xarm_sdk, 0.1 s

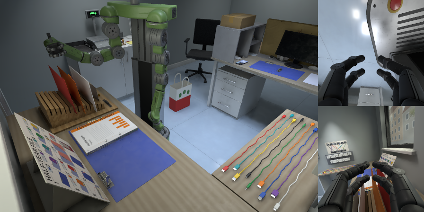R 538 -204 1207, 46 88 7, 88 -45 -12, 6, tips 18 -11 147, 18 11 146, -18 11 146, -18 -11 147. L 42 225 405, -33 11 -94, -26 -97 -2, 29, tips 18 23 146, 18 -22 147, -18 -22 147, -18 22 147. Base. Camera 1228 860 1576, -73 -41 -55, -49 87 1
right.set_servo_cartesian([538.1, -203.8, 1207.2, -60.7, -82.0, -56.6])
right.set_gripper_position(37)
right.move_thumb(18.2, -10.6, 146.6)
right.move_index(18.4, 10.9, 146.4)
right.move_middle(-18.4, 11.0, 146.3)
right.move_ring(-18.4, -10.8, 146.5)
left.set_servo_cartesian([42.3, 225.3, 404.6, -178.9, 20.5, -14.4])
left.set_gripper_position(197)
left.move_thumb(18.4, 22.8, 146.4)
left.move_index(18.4, -22.4, 146.7)
left.move_middle(-18.4, -22.4, 146.7)
left.move_ring(-18.4, 22.4, 146.7)
base.move(0.0, 0.0, 0.0)

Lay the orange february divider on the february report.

right.set_servo_cartesian([528.9, -249.3, 1183.0, -75.3, -84.8, -40.6])
right.set_gripper_position(39)
right.move_thumb(18.2, -10.8, 146.7)
right.move_index(18.4, 11.2, 146.5)
right.move_middle(-18.4, 10.3, 146.5)
right.move_ring(-18.4, -11.1, 146.8)
left.set_servo_cartesian([42.4, 225.5, 404.6, -178.9, 20.5, -14.4])
left.set_gripper_position(198)
left.move_thumb(18.4, 22.5, 147.0)
left.move_index(18.4, -23.3, 147.1)
left.move_middle(-18.4, -23.3, 147.1)
left.move_ring(-18.4, 23.3, 147.1)
